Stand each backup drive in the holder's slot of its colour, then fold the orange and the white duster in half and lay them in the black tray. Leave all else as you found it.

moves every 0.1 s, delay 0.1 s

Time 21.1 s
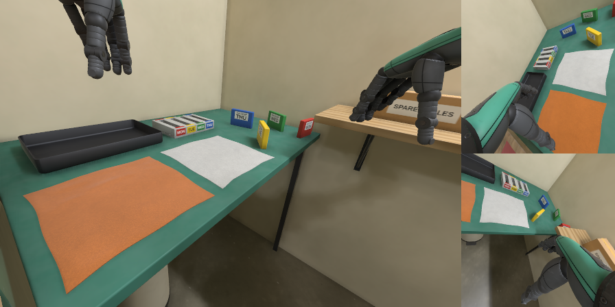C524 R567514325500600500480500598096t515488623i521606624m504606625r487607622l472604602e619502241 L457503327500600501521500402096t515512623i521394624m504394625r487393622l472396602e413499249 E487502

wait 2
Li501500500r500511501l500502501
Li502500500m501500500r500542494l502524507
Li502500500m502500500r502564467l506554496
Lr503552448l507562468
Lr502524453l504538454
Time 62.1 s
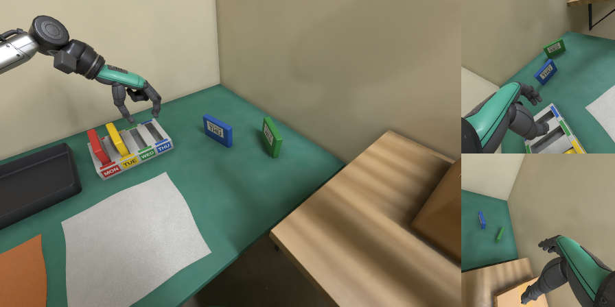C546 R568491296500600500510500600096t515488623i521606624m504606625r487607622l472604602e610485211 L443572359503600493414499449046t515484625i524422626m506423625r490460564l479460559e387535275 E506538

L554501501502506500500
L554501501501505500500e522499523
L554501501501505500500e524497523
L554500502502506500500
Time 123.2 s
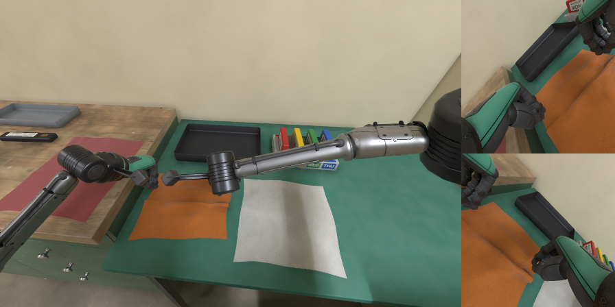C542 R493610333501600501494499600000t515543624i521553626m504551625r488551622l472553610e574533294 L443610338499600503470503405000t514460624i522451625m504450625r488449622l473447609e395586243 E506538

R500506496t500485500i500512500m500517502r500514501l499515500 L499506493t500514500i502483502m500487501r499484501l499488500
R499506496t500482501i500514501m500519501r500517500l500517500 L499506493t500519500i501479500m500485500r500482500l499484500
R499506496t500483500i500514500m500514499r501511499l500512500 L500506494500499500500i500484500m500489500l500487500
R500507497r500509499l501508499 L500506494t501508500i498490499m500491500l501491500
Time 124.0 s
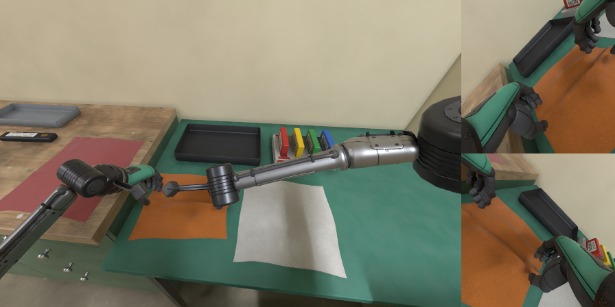C542 R493615330502600501494499600034t515522624i521571626m504571625r488572622l472574609e573537294 L442616334499600503470503405034t514478624i521429626m504430626r488430622l473428610e395587237 E506538

R500509500 L500509500t501499500
R500509500 L500509500
R500509500 L500508500
R500508500e496501501 L500508499
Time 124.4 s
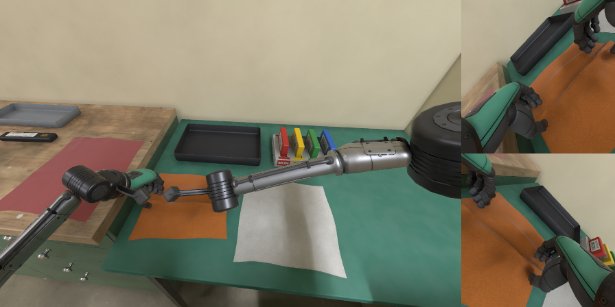C542 R493619330502600501494499600034t515522624i521571626m504571625r488572622l472574609e572539294 L442620333499600503470503405033t515477624i521429626m504429625r488430622l473428610e395588236 E506538

R500504500e499500500 L500505500
Ri500501500e500501500
hold
hold
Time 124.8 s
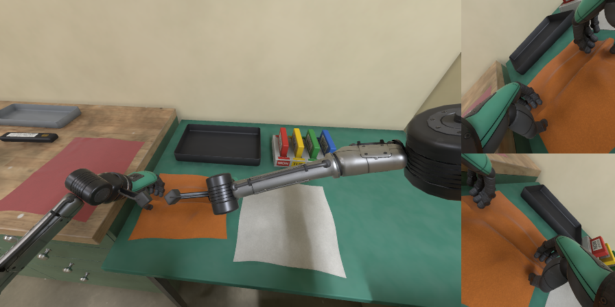C542 R492621331502600502494498600034t515522624i521571625m504571625r488572622l472574609e572540295 L442621334499600503470503405032t515477624i521430626m504429625r488430622l473428610e395588236 E506538

R500503499t500497501i500503500m500503500r500503500l500503500 L499503500t500502501i500499500m500499500r500498500l500498500
R500503497t501496501i500505500m500504500 L499503499t501503501i500497500m500497500r500497500l500497500
R500503496500500500500t501493501i500507500m500505500r500505500l500505500 L499503498t500504501
R500503496m500502500r500502500l500502500 L499503498
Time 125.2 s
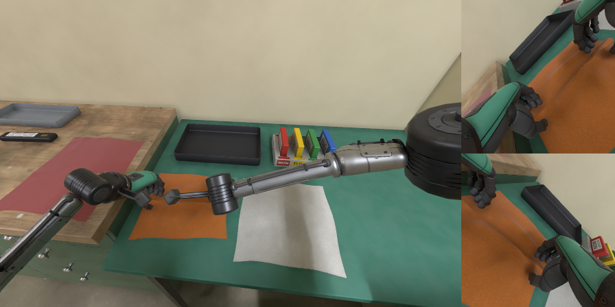C542 R492621330502600502494499600035t515523624i521573625m504573625r488574622l472576609e572539295 L442621333499600503470502405033t515476624i521429626m504428625r488428622l473426610e395588236 E506538

R500503496t501486501i500504500m500505500r500505500l500505500 L499503498t500508501i500498500m500498500r500498500l500498500
R500503495t501487501i500499500m500501500r500501500l500501500 L499503497i500499500m500499500
R500503494t501480500i500504500m500506500r500505500l501504500 Lt500512500i500497500m500497500r500497500l500497500
R500503494t501483500i499500500m500501500r500501500l501500500 L499503496i500499500m500499500r500499500l500499500
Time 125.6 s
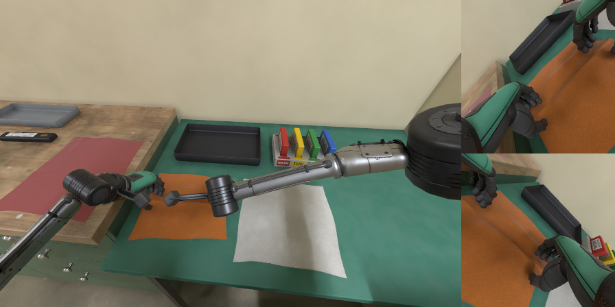C542 R492621329502600502494498600041t515522624i521578625m504578625r488578622l472581609e572539294 L442621333499600503470503405035t515475624i521426626m504426626r487426622l472424610e395588235 E506538

R500503494t501478499i500506500m500506500r500506500l500505500 Lt501516500i500497500m500497500r500497500l500497500
R500503494t501483500i500501500m500502500r500502500l500502500 L499503496i500499500m500499500r500498500l500498500
R500503494t501479499i500507500m500507500r500507500l500507500 Lt501517501i500497500m500497500r500496500l500496500
R500503494i500504500m500505500r500504500 L499503496
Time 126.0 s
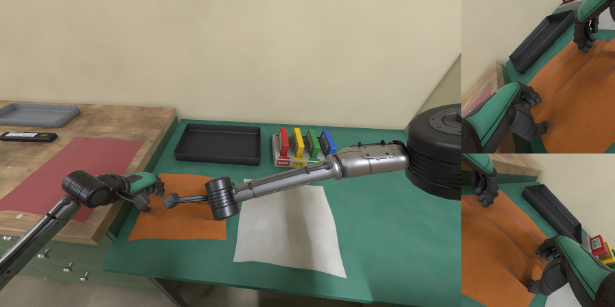C542 R492621328502600502494499600058t515509624i521582625m504582625r488583622l472584609e572540294 L442621332499600503470503405043t515482623i521423626m504423626r487423622l472421610e395587234 E506538

R500503494t501481498i500507500m500507500r500507500 Lt501517500i500496500m500496500r500497500l500497500
R500503494t501485498i500505500m500506500r500505500l500504499 L499503496m500498500
R499502495t500491498i500506500m500507500r500506500l500505498 L499503496t500516499i500497500m500497500r500497500l500497500
R499502496t499503501i500508500m500508501r500506500l500506498 L499503496t500514499i500497500m500496500r500496500l500496500
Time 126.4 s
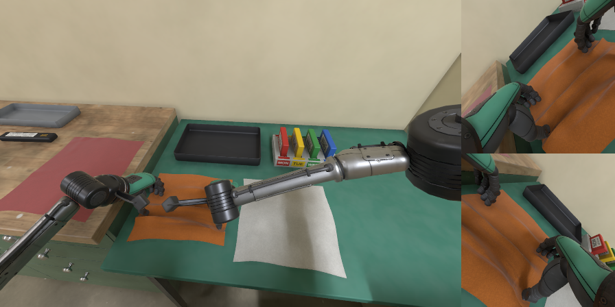C542 R492621326502600502494498600086t516489623i521590625m504590625r487590622l472591609e572540294 L442621331499600503470503405057t516491624i521419626m504420626r487419622l472417610e395587233 E506538

R499502497t499508502i501507500m501508501l500504498 Lm500497500
R500502497t499507502i501508499m501510500r500505500l499506498 L499503497i499497500m500497500r500497500l500497500
R500502497t499506501i501506499m501510500 Lt500505500i499500500m500501500r500500499l501500500
R500502497t499503501i500503500m502510500r500504500l499506497 L499503498t500493501i500504500m500503500r500506500l500507500
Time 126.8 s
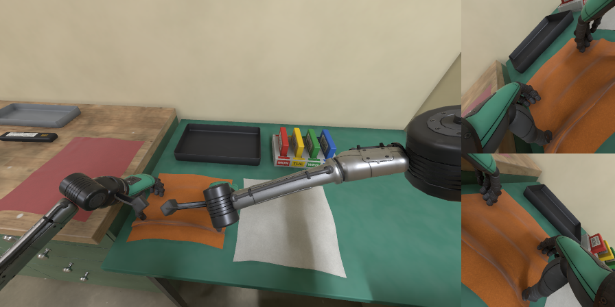C542 R492621325502600502494498600089t516493624i521598625m503595625r487596622l473594607e572540295 L442621330499600503470503405067t515499624i521417626m504416625r487416622l472413610e394587233 E506538

R500502497t499501501m501508500r500504500 L499503497t500486501i500507500m500505500r500507500l500508500
R500503497t499499501l500504498 L499503497t500485500i500507499m500504499l499503499
R500503497t500495499i500502500m500506499r500504500l500506497 L499503498t500490500i500501499m500501499r500499500l500499500
R500503497t500493498m500499500 Lt500497500i500494500m500495500r500493500l501496500
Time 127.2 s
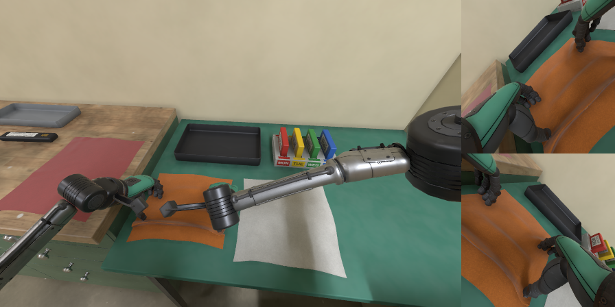C542 R492621324502600502494498600092t514497625i521601625m505606625r487601622l473597606e572540295 L442621329499600503470502405058t515494625i521422626m504420625r487422622l472420610e394587232 E506538

Rt501491497m499496500 Lt500502500i500489501m500492501r500490500l501492500
Rt501490497 L500502501i500491500m500493500l501494500
R500500498t501491497 L500500500t500502500i500495500m500496500
R500496498t501493498m500497501e500495500 L499497499m500497500l500498499
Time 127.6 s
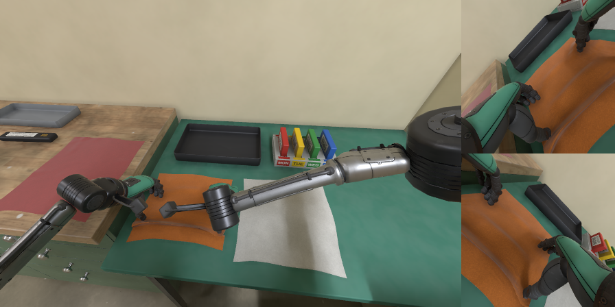C542 R492621323502600501494499600095t515494624i521603625m504605625r487603622l472602604e572540294 L442621329499600502470502405065t515494624i521414626m504414625r487413622l473411609e394587231 E506538

R500492499t501497499e501493500 L499492499m500499500
R500489500t500509502i500496500m500496500r500498500l500498501e501492500 L500489500t500497500i500503500m500503500r500502500l500501500
R501489502t499517503i500490501m500492500r500493500l500493503 L501489501t500490500i500508500m500509500r500508500l500508500
R500490505t499519502i500487500m500488500r500489500l500490505 L501490502t500488500i500511500m500512500r500512500l500514501
